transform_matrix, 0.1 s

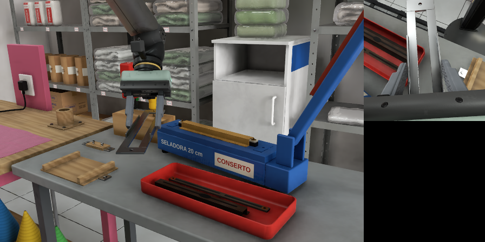R 444 -265 935, -59 -16 -79, -27 96 0, 54. Base. Camera -240 -616 1169, 89 34 -29, 35 -94 -3
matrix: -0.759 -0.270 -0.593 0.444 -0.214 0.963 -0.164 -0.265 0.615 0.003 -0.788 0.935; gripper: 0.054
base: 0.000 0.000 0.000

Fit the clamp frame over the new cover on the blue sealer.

matrix: -0.719 -0.409 -0.562 0.466 -0.324 0.913 -0.249 -0.289 0.615 0.003 -0.788 0.936; gripper: 0.044
